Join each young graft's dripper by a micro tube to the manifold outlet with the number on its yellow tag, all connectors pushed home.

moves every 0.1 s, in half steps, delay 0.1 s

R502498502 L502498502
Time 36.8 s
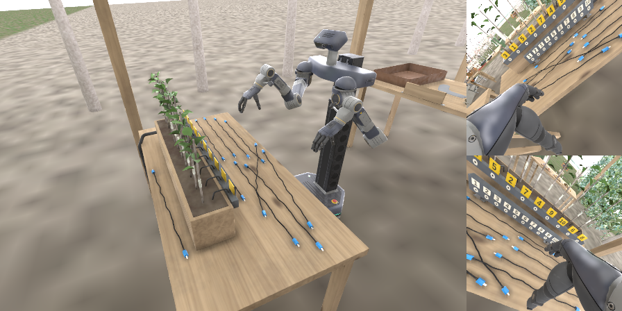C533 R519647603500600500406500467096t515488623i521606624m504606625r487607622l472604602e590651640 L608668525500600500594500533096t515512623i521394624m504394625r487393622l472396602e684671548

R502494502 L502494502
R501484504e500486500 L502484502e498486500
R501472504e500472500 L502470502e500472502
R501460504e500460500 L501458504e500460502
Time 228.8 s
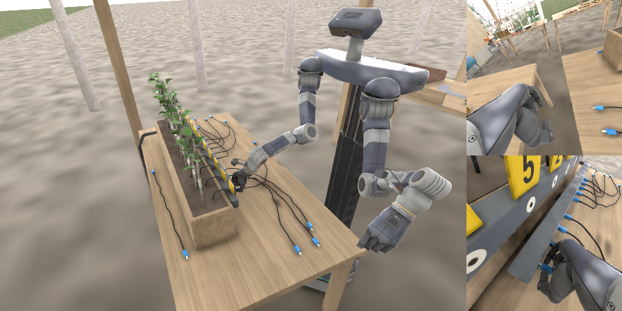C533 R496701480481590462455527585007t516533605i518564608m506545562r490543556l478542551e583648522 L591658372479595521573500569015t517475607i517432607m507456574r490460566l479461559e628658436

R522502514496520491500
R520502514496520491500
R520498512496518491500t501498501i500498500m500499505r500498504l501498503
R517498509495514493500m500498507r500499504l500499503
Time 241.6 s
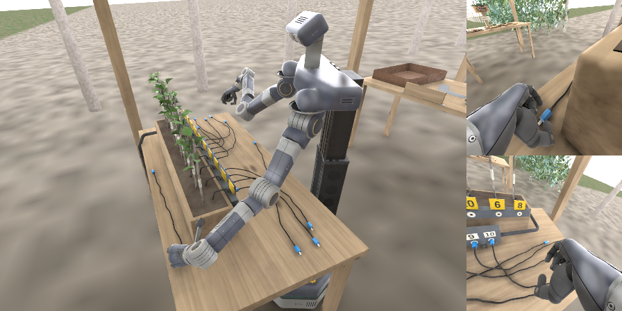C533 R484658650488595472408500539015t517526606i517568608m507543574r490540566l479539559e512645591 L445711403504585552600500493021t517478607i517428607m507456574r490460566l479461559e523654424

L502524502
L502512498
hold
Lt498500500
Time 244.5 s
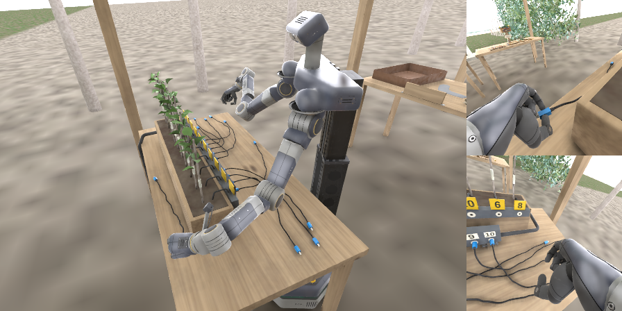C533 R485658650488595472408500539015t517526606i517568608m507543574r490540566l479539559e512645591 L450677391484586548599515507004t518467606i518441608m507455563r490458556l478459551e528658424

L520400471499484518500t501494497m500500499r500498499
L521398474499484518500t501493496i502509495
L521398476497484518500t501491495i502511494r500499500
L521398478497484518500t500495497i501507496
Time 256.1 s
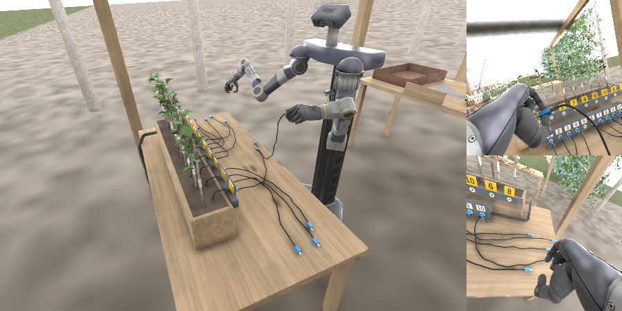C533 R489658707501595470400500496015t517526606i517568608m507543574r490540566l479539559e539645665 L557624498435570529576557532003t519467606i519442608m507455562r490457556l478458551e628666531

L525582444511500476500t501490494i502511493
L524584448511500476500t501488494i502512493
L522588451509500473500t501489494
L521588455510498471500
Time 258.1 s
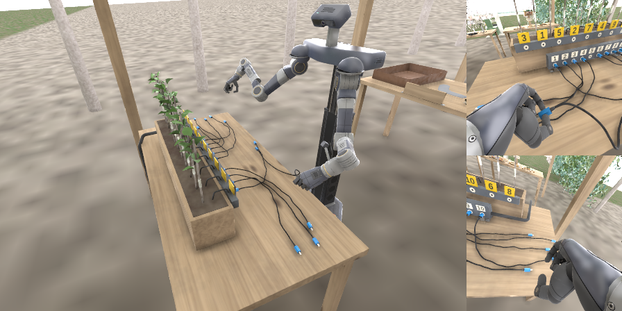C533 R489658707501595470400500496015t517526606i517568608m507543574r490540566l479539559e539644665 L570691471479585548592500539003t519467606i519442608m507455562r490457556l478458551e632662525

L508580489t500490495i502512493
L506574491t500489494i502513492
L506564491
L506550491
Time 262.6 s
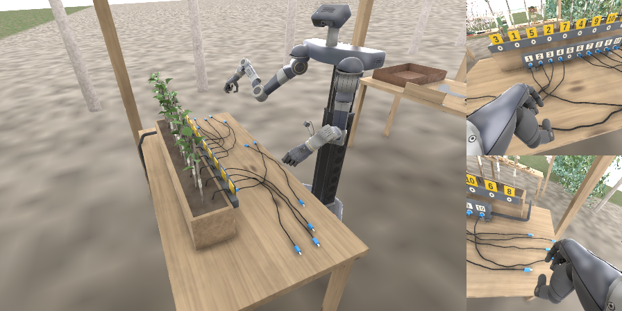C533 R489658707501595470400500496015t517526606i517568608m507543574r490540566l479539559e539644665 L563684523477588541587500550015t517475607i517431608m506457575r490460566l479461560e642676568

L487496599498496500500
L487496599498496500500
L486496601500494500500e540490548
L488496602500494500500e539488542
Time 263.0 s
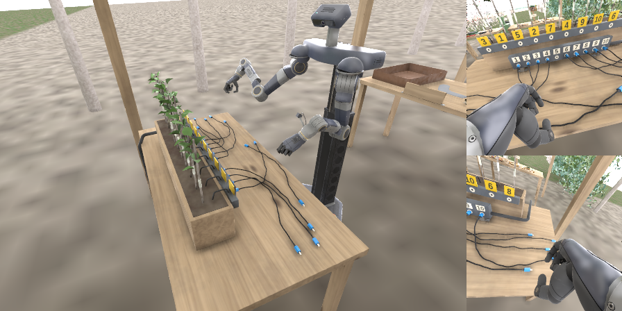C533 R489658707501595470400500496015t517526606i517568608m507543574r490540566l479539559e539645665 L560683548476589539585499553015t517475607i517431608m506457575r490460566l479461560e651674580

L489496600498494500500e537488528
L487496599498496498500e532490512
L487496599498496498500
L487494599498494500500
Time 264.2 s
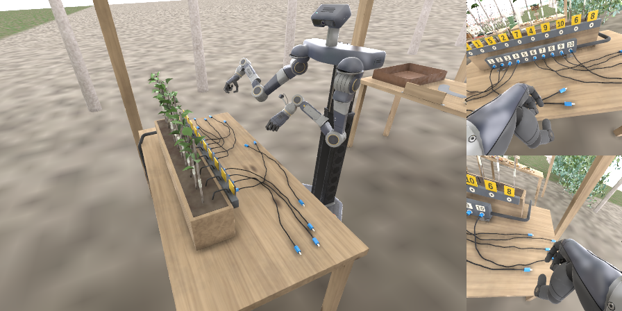C533 R489658707501595470400500496015t517526606i517568608m507543574r490540566l479539559e539645665 L551681607475592532579500562015t517475607i517431608m506457575r490460566l479461560e625673554

L488492593500496498500
L490494594500496498500
L493494578500496500500
L498496555500498500500
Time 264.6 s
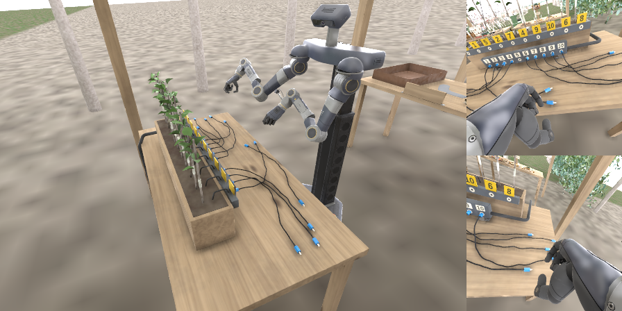C533 R489658708501595470400500496015t517526606i517568608m507543574r490540566l479539559e539645665 L548680626474592530576500565015t517475607i517431608m506457575r490460566l479461560e604666563

L501496529
L502498509
hold
hold
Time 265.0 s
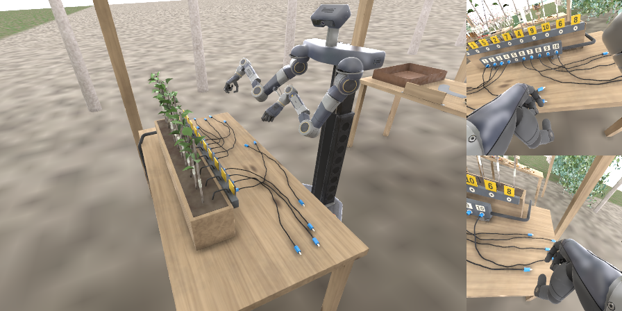C533 R489658707501595470400500496015t517526606i517568608m507543574r490540566l479539559e539645665 L547680632474592529575500566015t517475607i517431608m506457575r490460566l479461560e601665566

hold
hold
hold
L503500496
hold
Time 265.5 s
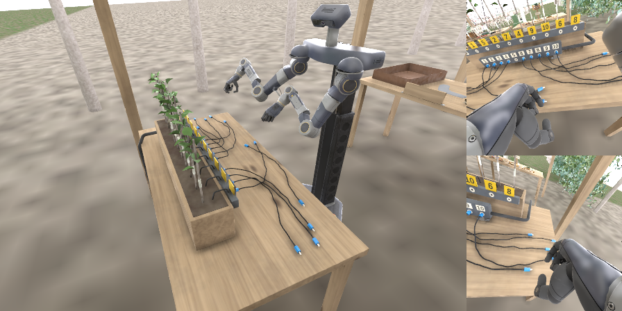C533 R489658708501595470400500496015t517526606i517568608m507543574r490540566l479539559e539645665 L547680632474592530575500566015t517475607i517431608m506457575r490460566l479461560e601665566

hold
hold
B504502500
B513506500
B526512500
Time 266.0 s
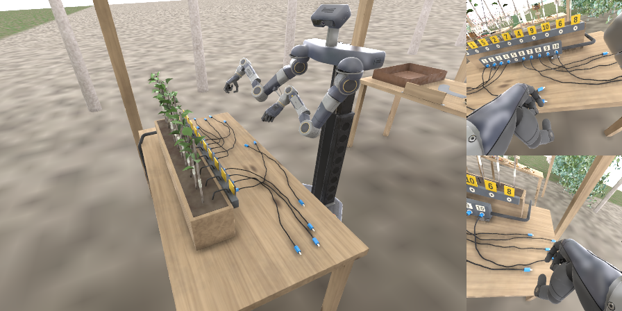C533 R488658707501595470400500496015t517526606i517568608m507543574r490540566l479539559e537645663 L547680631474592529575500566015t517475607i517431608m506457575r490460566l479461560e600665564

B537517500
L494502489 B544521500
B548522500
B548522500
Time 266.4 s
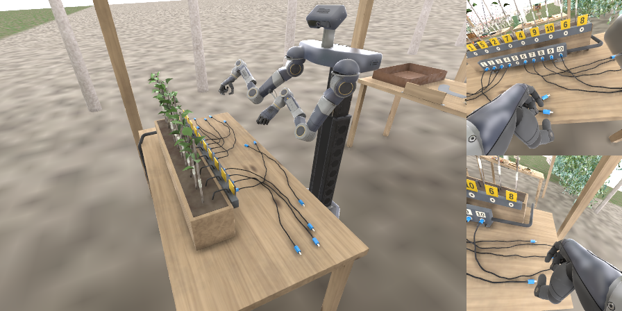C533 R475658693501595470400500496015t517526606i517568608m507543574r490540566l479539559e524645648 L534680617474592530575500566015t517475607i517431608m506457575r490460566l479461560e586665549

B543520500
B534516500
B524511500
B512505500
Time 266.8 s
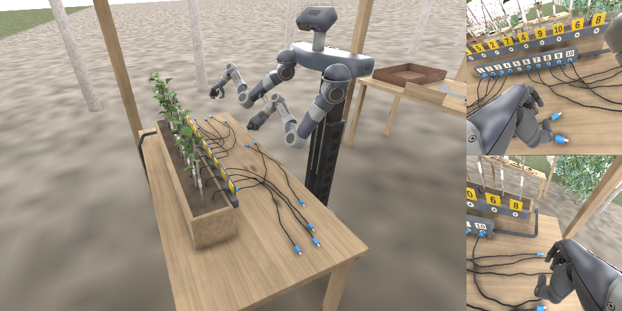C533 R461658677501595470400500496015t517526606i517568608m507543574r490540566l479539559e512645635 L519680601474592530575500566015t517475607i517431608m506457575r490460566l479461560e574665536

hold
hold
hold
hold
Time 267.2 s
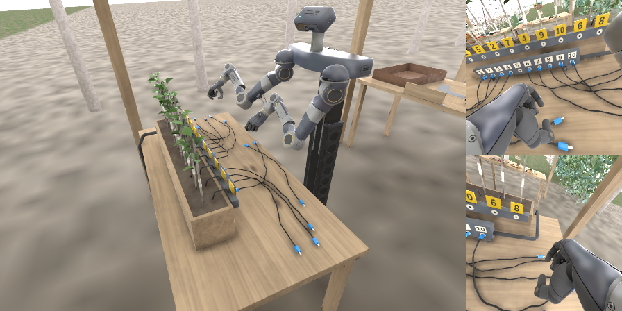C533 R462658678501595470400500496015t517526606i517568608m507543574r490540566l479539559e511645635 L520680603474592529576500565015t517475607i517431608m506457575r490460566l479461560e574665536

hold
hold
hold
hold
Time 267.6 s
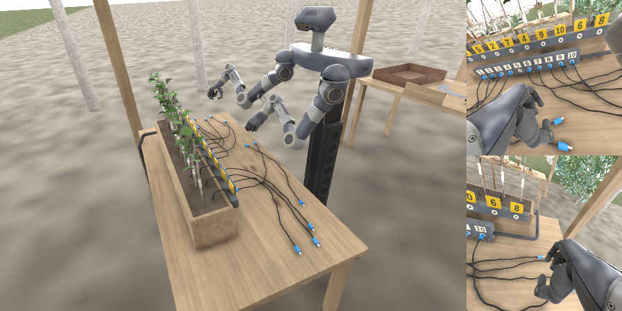C533 R461658677501595470400500496015t517526606i517568608m507543574r490540566l479539559e511645635 L519680601474592530575500566015t517475607i517431608m506457575r490460566l479461560e574665536

R504498501 L509530498500496500500
L510562492500490500500
L508570491500490500500
L505560493500494500500
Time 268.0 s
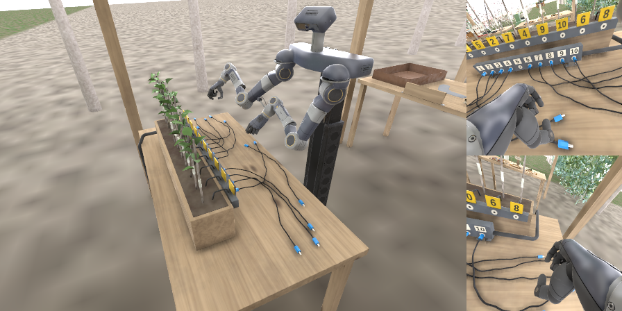C533 R461658677501595470400500496015t517526606i517568608m507543574r490540566l479539559e511645635 L520690601473592528572500569015t517475607i517431608m506457575r490460566l479461560e579668535

L505552495
L505544497
L504526499
hold
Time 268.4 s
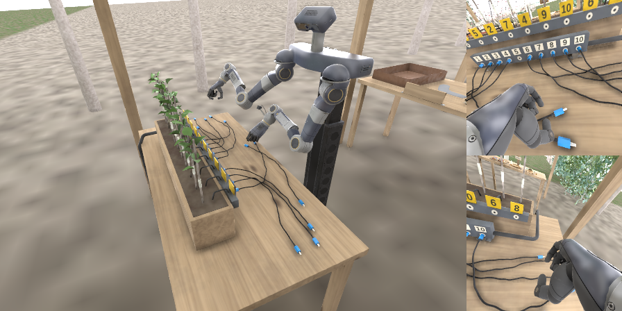C533 R461658677501595470400500496015t517526606i517568608m507543574r490540566l479539559e511645635 L521700600473592528571500570015t517475607i517431608m506457575r490460566l479461560e583670534

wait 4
L502498500
hold
L502498498
L502498498
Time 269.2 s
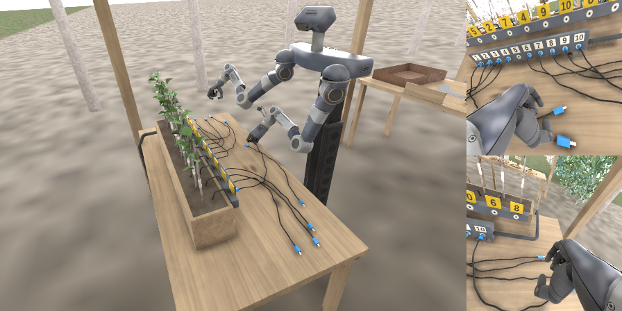C533 R461658677501595470400500496015t517526606i517568608m507543574r490540566l479539559e511645635 L521700600473592528571500570015t517475607i517431608m506457575r490460566l479461560e583670534

hold
L498502500
L478524508e479490504
L459548514
L461552513500502502500
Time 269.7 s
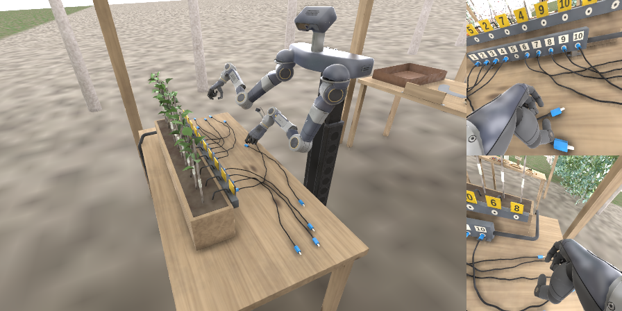C533 R461658677501595470400500496015t517526606i517568608m507543574r490540566l479539559e511645635 L516705602473592528571500570015t517475607i517431608m506457575r490460566l479461560e580668535

L476546508
L493536503
L502526500
L504514499
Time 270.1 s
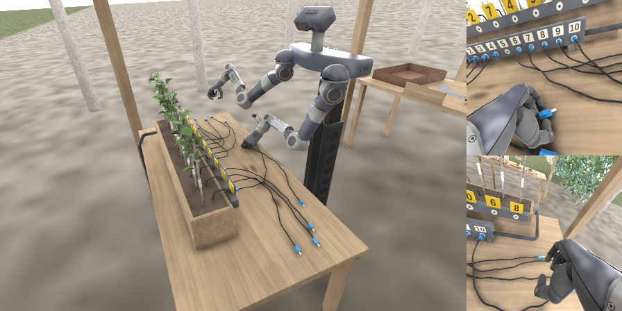C533 R461658677501595470400500496015t517526606i517568608m507543574r490540566l479539559e511645635 L512713603472592528572501569015t517474606i517431608m506457575r490460566l479461560e579668537

hold
hold
L502502498t500496501i500504500
L502500498i500505500
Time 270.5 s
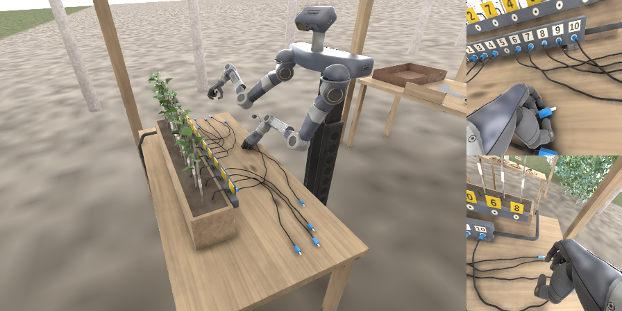C533 R461658677501595470400500496015t517526606i517568608m507543574r490540566l479539559e511645635 L512713603472592528572500569013t518473606i517433608m506457575r490460566l479461560e579668536

L502498498
L502500498500500500500t500497500i501505500
Li501505500
Lt500498500i501505500
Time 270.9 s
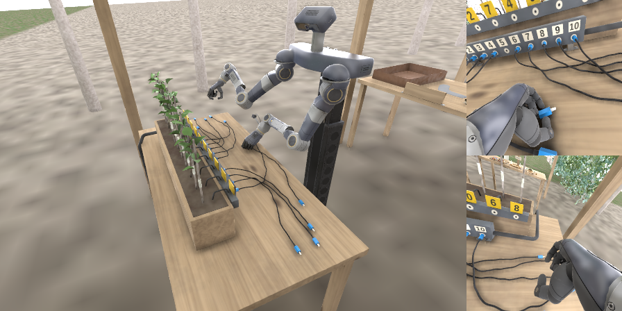C533 R461658677501595470400500496015t517526606i517568608m507543574r490540566l479539559e511645635 L512713603473592528572500569007t518470606i518439608m506457575r490460566l479461560e579668536

Lt499497500i500505500
L502498498t500499499i500502499m500500499r500500499
L502490498500498500500t500494497i501506496m500500497r500500497l500500498
L502478498502494500500t501490495i502510494
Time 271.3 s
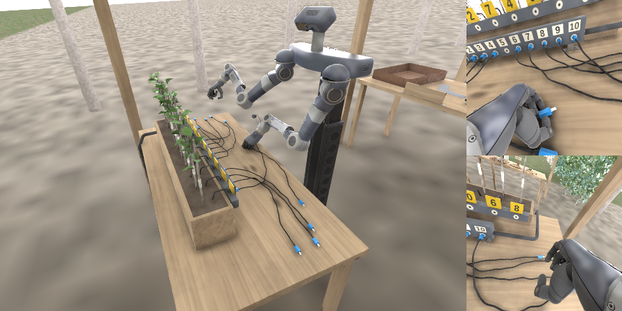C533 R461658677501595470400500496015t517526606i517568608m507543574r490540566l479539559e511645635 L512712603472592528571500570004t518468606i518441607m506456573r490460565l479461559e579668537

L502462498504486499500t501492496i502507496m500500497r500500497l500500497
L502452498507478497500t501495498i501505499m500500497r500500497
L500448492507472497500t500495498m500500497r500500497l501499497
L496450481507468497500m500500497r500500497e477486512
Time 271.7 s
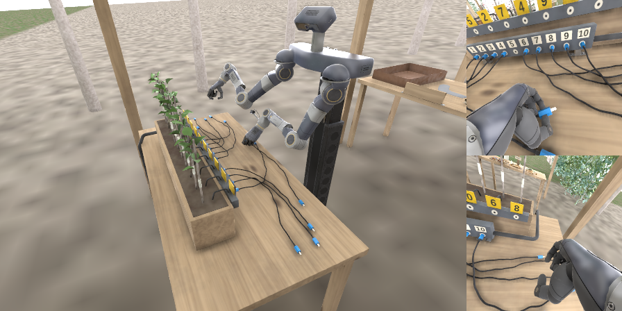C533 R461658677501595470400500496015t517526606i517568608m507543574r490540566l479539559e511645635 L512702602469591527557495582003t518467606i519442608m506456569r490460561l479460555e576666540

L489460463509466498500m500500497r500500497l501499498e481490502
L482470448509464498500m500500497l500500498
L476478434509464498500m500500497r500499497l500500498
L472482425509464498500
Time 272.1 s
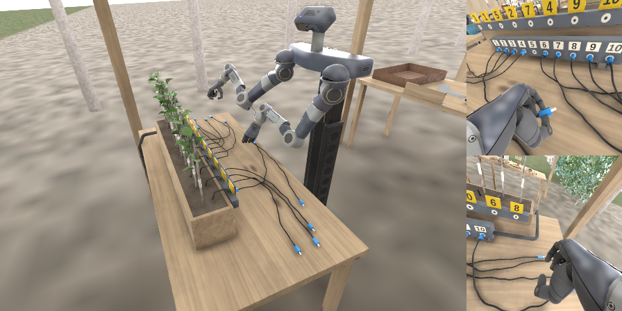C533 R461658677501595470400500496015t517526606i517568608m507543574r490540566l479539559e511645635 L506696589464590524533488594003t518467606i519442608m506456566r490459558l479460553e574665539

L472488423509464498500m500500497l500499498
L470492423509466498500
L471496421509464498500t501496497m500499498r499499499
L472500421509464498500
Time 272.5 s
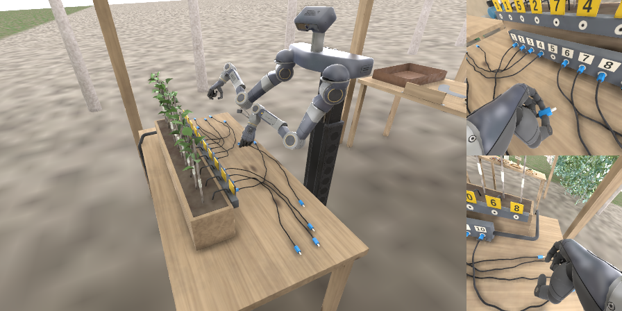C533 R461658677501595470400500496015t517526606i517568608m507543574r490540566l479539559e511645635 L500695574460590521510482598003t518467606i519441608m506456563r490459557l479459551e574665536

L472506421509464498500
L471510421509464498500m500499500r500499499l500499499
L470514423509464498500e485488485
L470514425509466498500
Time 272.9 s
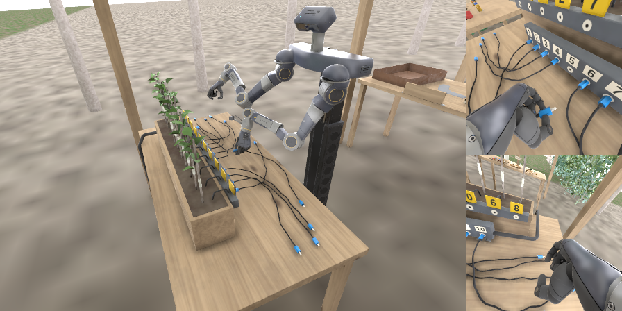C533 R461658677501595470400500496015t517526606i517568608m507543574r490540566l479539559e511645635 L492697555457589515479475595004t518467606i519441608m506455563r490458556l478458551e572664533

L469514429509470498500
L467514439507474497500
L463512450504480499500
L463508462504488501500
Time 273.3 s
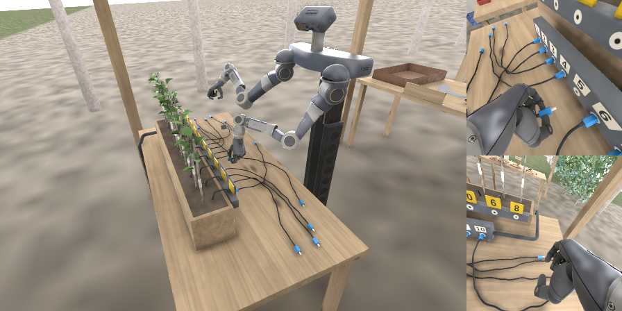C533 R461658677501595470400500496015t517526606i517568608m507543574r490540566l479539559e511645635 L485700543457589512464471589004t518467606i519441608m506455563r490458556l478458550e567660531

L472506474t500495497r500499500
L482502486t500496497
L493500495
hold
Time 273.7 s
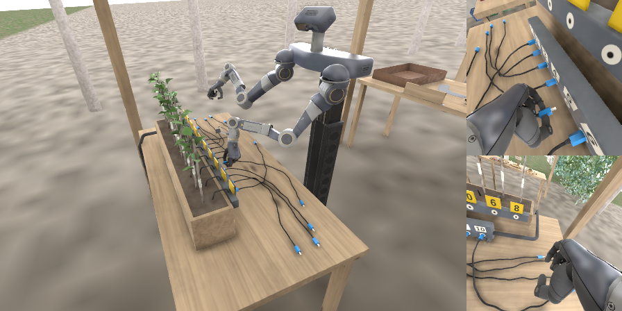C533 R461658677501595470400500496015t517526606i517568608m507543574r490540566l479539559e511645635 L480701540456589511462470587004t518467606i519441608m506455563r490457556l478458550e564658531

hold
L502498498
L500498498
L491500492500498498500
L480502486
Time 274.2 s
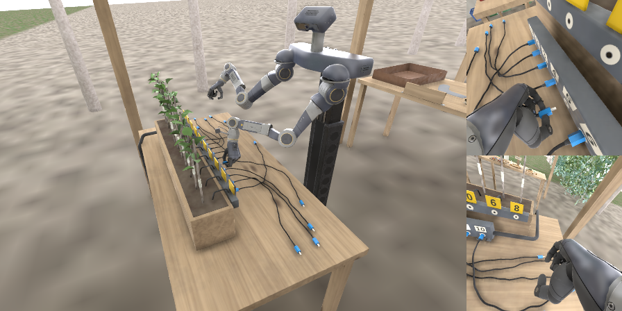C533 R461658677501595470400500496015t517526606i517568608m507543574r490540566l479539559e511645635 L479702539457589511461470587004t518467606i519441608m506455563r490457556l478458550e563657531

L478500488502498498500
L483498491
L487498491
L489498492500500502500
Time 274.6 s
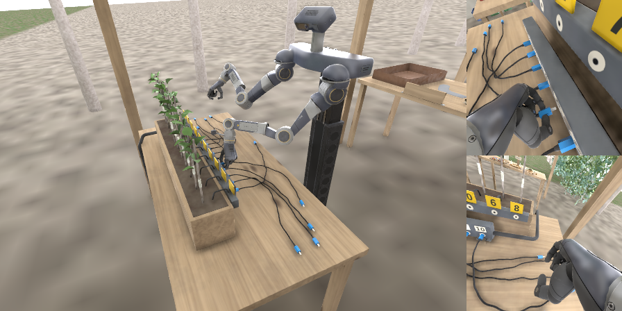C533 R461658677501595470400500496015t517526606i517568608m507543574r490540566l479539559e511645635 L474702537457590512460470587004t518467606i519441608m506455563r490457556l478458550e560653532

L493498495
L493498495
Lt501495497i501507497
Lt502494497i501508496
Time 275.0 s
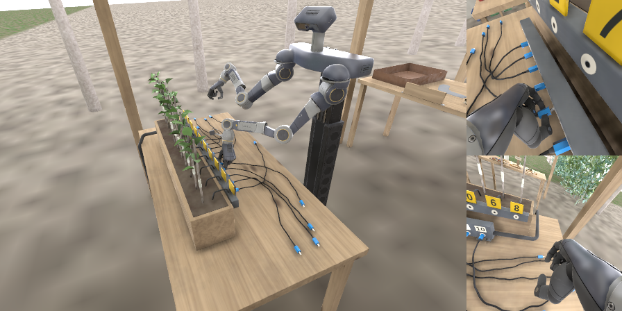C533 R461658677501595470400500496015t517526606i517568608m507543574r490540566l479539559e511645635 L473702537457590511460470587003t517466606i519441608m506455563r490457556l478458550e558652532

L497498495t502492496i502509495
Lt502491495i502510494
Lt502490495i502511494
Lt503482489i504518488m500500501r500500501l500501501
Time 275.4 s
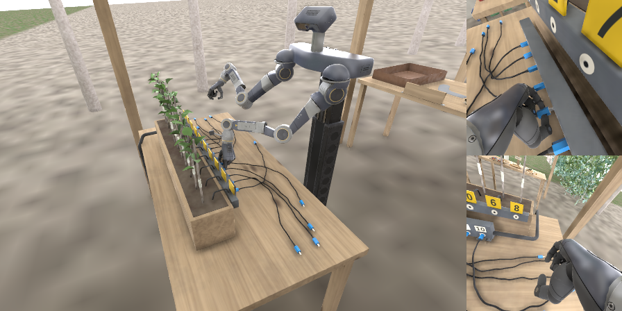C533 R461658677501595470400500496015t517526606i517568608m507543574r490540566l479539559e511645635 L473702537457590511460470587002t517466605i518442607m506455563r490457556l478458550e558652532

L497496495t505473481i507526479
L495496495t506470477i507528476
L491494496t506469476i508529475r500500499
L487492495m500500499l501499500
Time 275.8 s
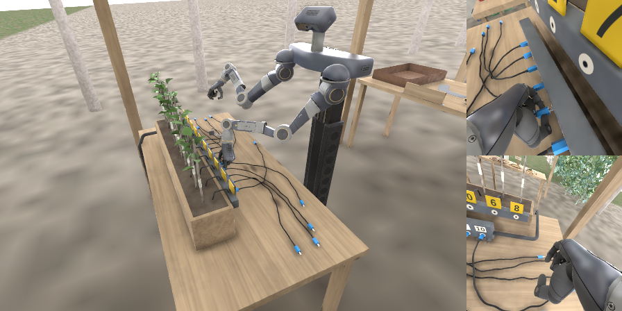C533 R461658677501595470400500496015t517526606i517568608m507543574r490540566l479539559e511645635 L472702537457590511460470587001t517465605i518442607m506455564r490457557l478459551e558651533

L485492493t506470477
L485492493
hold
hold
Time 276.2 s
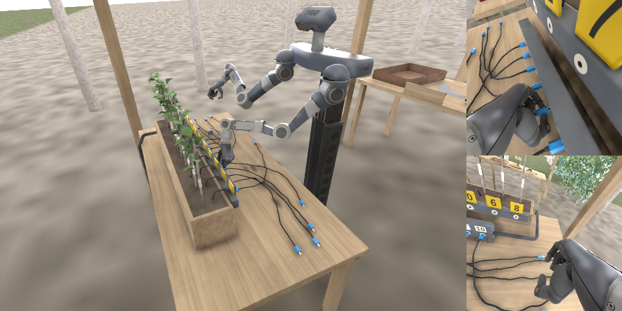C533 R461658677501595470400500496015t517526606i517568608m507543574r490540566l479539559e511645635 L471702537457590511459470586000t516462605i518440607m506455563r490457556l478458551e556650533

L495496495t506477484i507528480
L499498496t502490494i502513494
L500498498t500501500i500501500
L500498498t500502500i500498500
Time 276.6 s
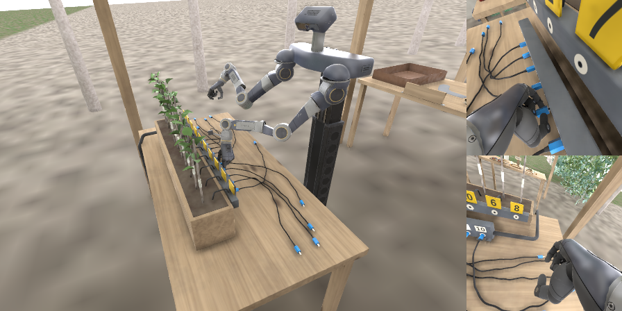C533 R461658677501595470400500496015t517526606i517568608m507543574r490540566l479539559e511645635 L471702537457590511460470587001t516463605i518440608m506455563r490457556l478458551e557651533

L508498500502498500500t500502500i500497500
L516498501504496499500t500503499i500496499
L524498503504494499500t500506501i499495499m500501505r500500503l500500502
L526498505504492501500t501507502m500501506r500501504l501502505
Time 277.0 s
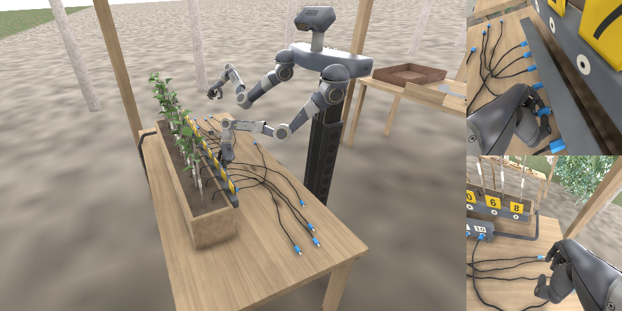C533 R461658677501595470400500496015t517526606i517568608m507543574r490540566l479539559e511645635 L473702537457590512458469585006t516467605i518436608m506455563r490457556l478458551e559653533

L526498505504492499500t501504501i500499500m500500506r500502507l500502503
L522498504504494499500t501501500m500500506r500501504l501502505
L514498503m500501505r499500503l500501504
Lm500501504r500500502l500501504
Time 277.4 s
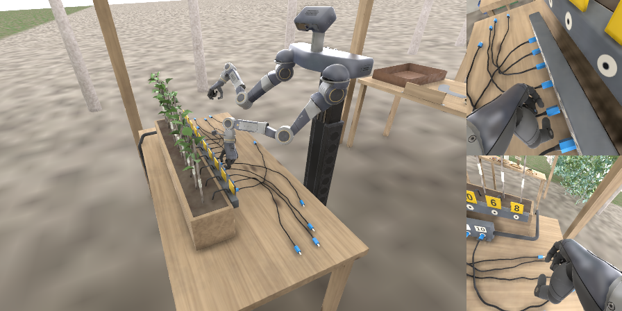C533 R461658677501595470400500496015t517526606i517568608m507543574r490540566l479539559e511645635 L478702539457589512453467582011t517472606i518434607m506456572r490458563l479461557e561655532

Lr500500502
Lm500500501
Lt500496500i500504500m500500501r500501502
Lt500495500
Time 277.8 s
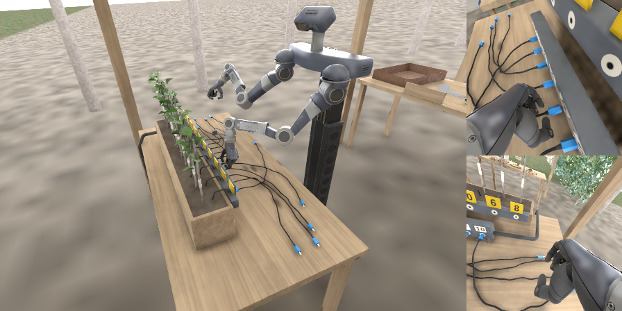C533 R461658677501595470400500496015t517526606i517568608m507543574r490540566l479539559e511645635 L478702539457589512453467582008t517470606i518436608m506457574r490459565l478461559e561655532

Li500505500
Li500505500
hold
Lt500499500i500504500
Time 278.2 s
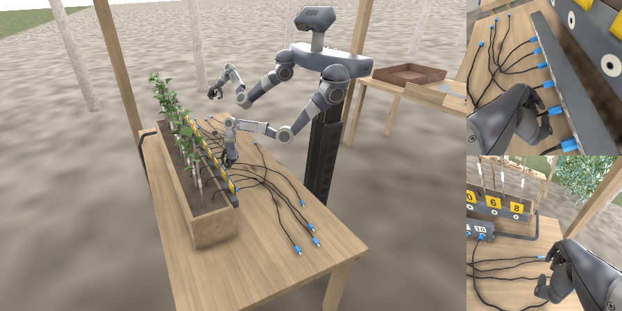C533 R461658677501595470400500496015t517526606i517568608m507543574r490540566l479539559e511645635 L478701539457589512453467582002t517466606i518441608m506457574r490460566l478461559e561655532

Lt500498500
Lt500498500i500502500
Lt501500500
Lt501496497i501506497m500500499r500500499l501500499
Lt500498500i500501500m499500500r500500501l501500500
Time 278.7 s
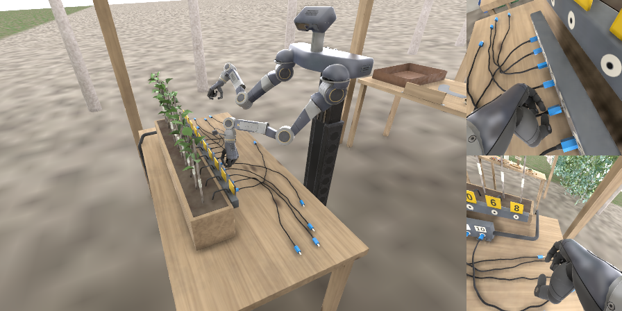C533 R461658677501595470400500496015t517526606i517568608m507543574r490540566l479539559e511645635 L478701539457589512453467582000t518464606i519444607m506457574r490460566l478461559e561655532

L500500498t500495498i501505498m500500499r500500499l500500499
L496500497t501491496i502508496m500500497r500500497l500500498
L493496497l501500497
L489494496t502492496i501508496m500500497r500500497l501499497
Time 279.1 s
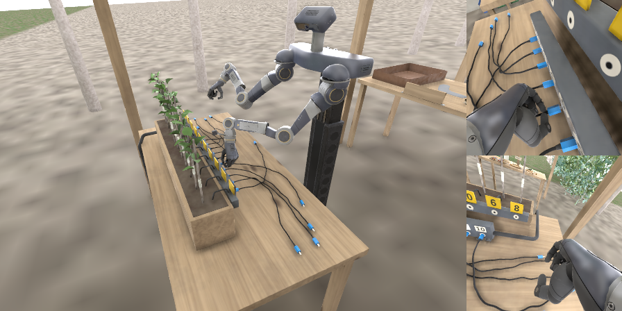C533 R461658677501595470400500496015t517526606i517568608m507543574r490540566l479539559e511645635 L477702539457590512453467582000t516463605i521445608m506457571r490460563l479461557e560654533

L483492495t502495498i500506497m500500497r500500497
L481490492t502496498i499505497m500500497l500500498
L476488489t501498499i500504498m500500497r500500497l500500498
L470488488i500503498m500500497l500500498
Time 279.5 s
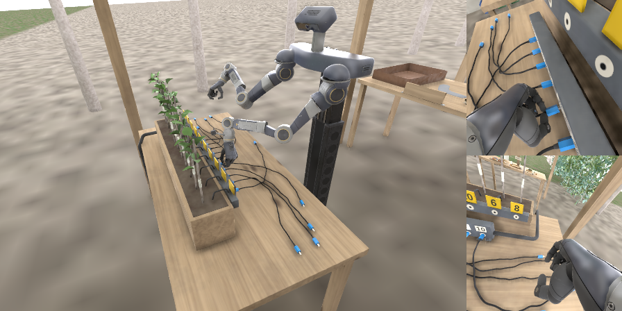C533 R461658677501595470400500496015t517526606i517568608m507543574r490540566l479539559e511645635 L476701538458590512453467582000t517462606i519444608m506457568r490460561l479460555e558652533

L472492488t501500500i500503499m500499498r500499498l500499499
L472492486m500499500r499499500
Lt501499499i501505498
L477494492t502497499i501507497m500500499r500499499
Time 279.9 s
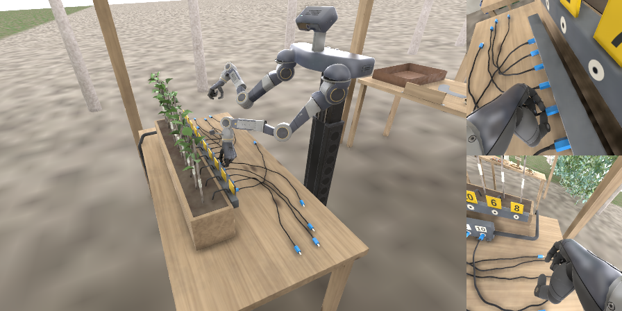C533 R461658677501595470400500496015t517526606i517568608m507543574r490540566l479539559e511645635 L475700538458590512452467582000t516462605i518443608m506456566r490459559l479460553e557651534

Lt502495498i502508496m500500498r500499498l500499499
R498500498 Lt502494498i502510496l500499498
Lt502494497m500499498r500499498
hold
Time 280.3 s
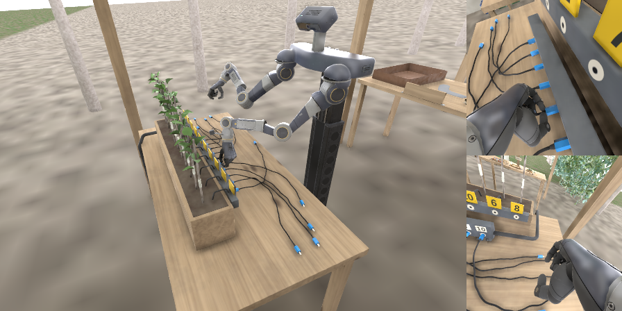C533 R462657678501595470400500496015t517526606i517568608m507543574r490540566l479539559e511645635 L475700538458590512452467582000t516461605i519443608m506456565r490458558l478459552e557651534

R498502491 L479494492t501496498i501508497
R507506465500498500500 L491496494t500499499i500503499m500501500
R517508432 L504496499t500501500i500499500m500501501r500501501e506508489
R527510414498496500500 L515484499t500503500i500498499
